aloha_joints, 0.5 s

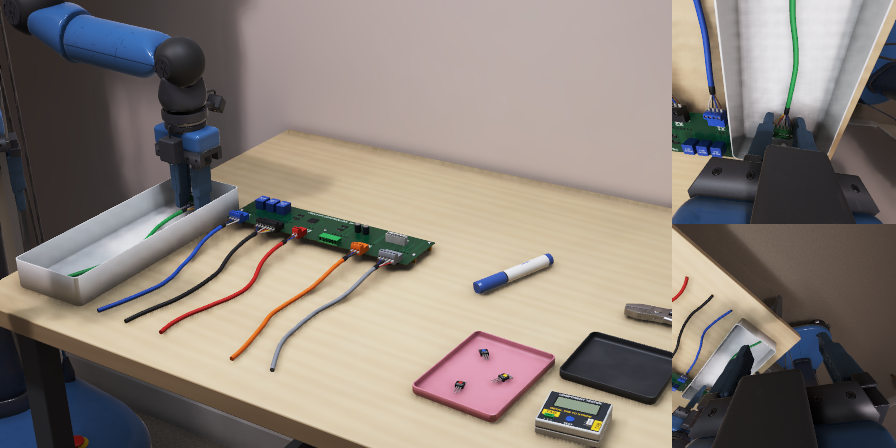R joints -31 29 74 0 -102 31, 528 57 163, 0 0 -100, 0 -100 0, 94. L joints 34 -12 101 0 -88 -90, 310 370 24, 0 0 -100, -83 -56 0, 30. Torso joints 792. Camera 1896 79 723, -86 28 -42, 33 94 -4
[0.596, -0.211, 1.754, 0.006, -1.542, -1.579, 0.32, -0.547, 0.500, 1.284, 0.000, -1.784, 0.546, 1.00, 0.792]

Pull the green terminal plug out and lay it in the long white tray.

[0.590, -0.208, 1.738, -0.003, -1.531, -1.572, 0.48, -0.546, 0.500, 1.284, 0.000, -1.784, 0.546, 1.00, 0.792]
